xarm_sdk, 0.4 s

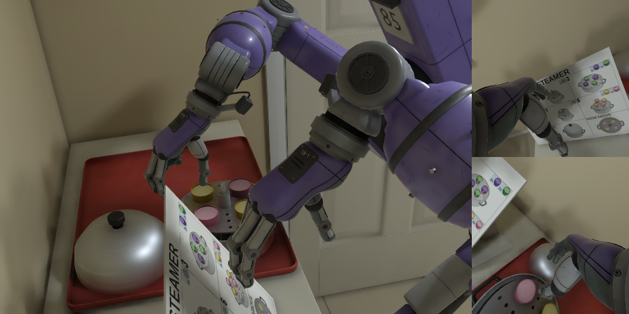R 540 -208 164, -1 0 -100, 100 0 -1, 57, tips 15 11 124, 24 82 126, 6 82 126, -10 41 64. L 519 143 275, 0 0 -100, -100 0 0, 96, tips 15 12 123, 21 -106 124, 4 -106 125, -13 -107 122. Base. Camera 738 577 693, -31 -80 -51, -91 40 -7
right.set_servo_cartesian([539.6, -207.6, 164.3, -179.6, -0.2, 90.2])
right.set_gripper_position(501)
right.move_thumb(14.9, 10.7, 124.5)
right.move_index(24.1, 82.4, 125.7)
right.move_middle(5.9, 82.2, 125.5)
right.move_ring(-9.9, 40.5, 64.3)
left.set_servo_cartesian([519.5, 143.2, 275.1, -180.0, 0.0, -90.0])
left.set_gripper_position(850)
left.move_thumb(15.1, 12.1, 123.1)
left.move_index(21.1, -106.1, 124.1)
left.move_middle(4.0, -106.2, 125.3)
left.move_ring(-12.5, -106.9, 121.5)
base.move(0.0, 0.0, 0.0)

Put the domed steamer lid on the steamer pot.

right.set_servo_cartesian([626.1, -242.8, 166.3, -179.6, -0.1, 90.2])
right.set_gripper_position(506)
right.move_thumb(15.0, 10.7, 124.5)
right.move_index(24.1, 82.6, 125.7)
right.move_ring(-9.9, 40.5, 66.1)
left.set_servo_cartesian([519.7, 143.1, 275.0, -180.0, 0.0, -90.0])
left.move_index(21.2, -107.0, 123.5)
base.move(0.1, 0.0, 0.0)
